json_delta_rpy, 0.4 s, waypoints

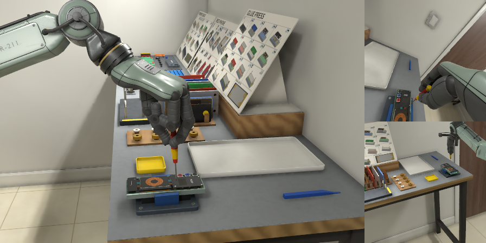R 569 -218 150, 13 -9 -99, 65 -74 15, 1, tips 22 45 149, 31 67 150, 8 63 149, -14 51 69. Base. Camera 245 -787 425, 49 80 -35, 85 -52 0

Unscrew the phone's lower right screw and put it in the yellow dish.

{"arm": {"position": {"x": 2.8, "y": 1.3, "z": -0.5}, "rotation": {"roll": -0.6, "pitch": 0.5, "yaw": -29.0}, "grip": 0.00, "thumb": {"thumb_x": -0.1, "thumb_y": 5.7, "thumb_z": -1.0}, "index": {"index_x": -1.7, "index_y": -6.2, "index_z": -2.1}, "middle": {"middle_x": -0.5, "middle_y": 0.3, "middle_z": -0.2}, "ring": {"ring_x": 0.0, "ring_y": 0.0, "ring_z": -0.1}}}
